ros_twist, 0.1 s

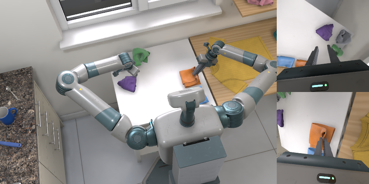R 566 -243 822, 0 48 -88, -2 -88 -48, 7. L 574 170 981, 31 -15 -94, 79 58 17, 40. Base. Camera -530 254 2536, 52 -5 -85, -22 -97 -8

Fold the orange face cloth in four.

right_twist: {linear: {x: 0.001, y: 0.000, z: -0.010}, angular: {x: 0.07, y: 0.00, z: 0.00}}
right_gripper: {position: 0.006}
left_twist: {linear: {x: 0.000, y: 0.000, z: 0.000}, angular: {x: 0.00, y: 0.00, z: 0.00}}
left_gripper: {position: 0.040}
cmd_vel: {linear: {x: 0.000, y: 0.000}, angular: {z: 0.00}}
